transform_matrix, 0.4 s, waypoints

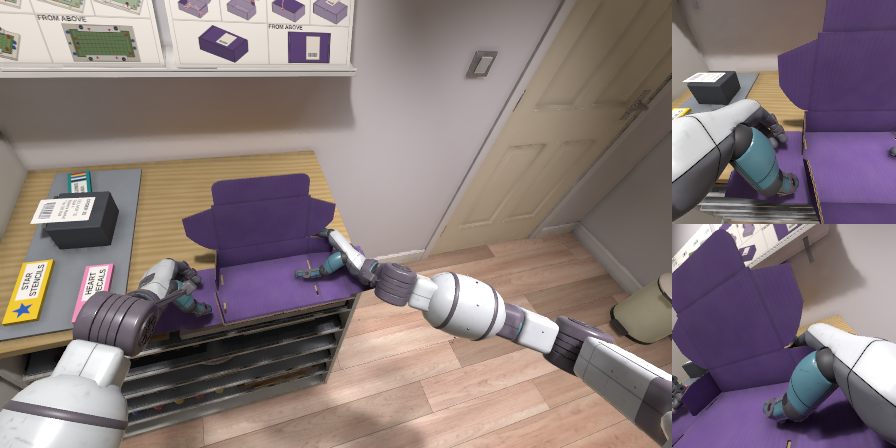R 779 -31 903, 42 77 -48, 91 -34 25, 74, tips 30 12 153, 30 105 154, 6 110 155. L 765 231 929, 0 -47 -88, -100 -6 3, 59, tips 21 -18 153, 30 -98 154, 6 -98 154. Base. Camera 330 243 1630, 52 -42 -74, -49 -86 14
right matrix: -0.035 0.907 0.420 0.779 0.540 -0.336 0.771 -0.031 0.841 0.254 -0.478 0.903; gripper: 0.074; thumb: 0.030 0.012 0.153; index: 0.030 0.105 0.154; middle: 0.006 0.110 0.155
left matrix: 0.073 -0.997 0.002 0.765 -0.879 -0.065 -0.472 0.231 0.471 0.033 -0.881 0.929; gripper: 0.059; thumb: 0.021 -0.018 0.153; index: 0.030 -0.098 0.154; middle: 0.006 -0.098 0.154
base: 0.000 0.000 0.000

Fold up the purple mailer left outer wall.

right matrix: -0.078 0.891 0.446 0.778 0.538 -0.339 0.771 -0.028 0.839 0.300 -0.454 0.893; gripper: 0.077; thumb: 0.021 0.010 0.153
left matrix: 0.000 -0.952 0.306 0.739 -0.819 -0.175 -0.546 0.250 0.574 -0.251 -0.780 0.925; gripper: 0.085; thumb: 0.021 -0.005 0.153; index: 0.030 -0.109 0.154; middle: 0.006 -0.111 0.154
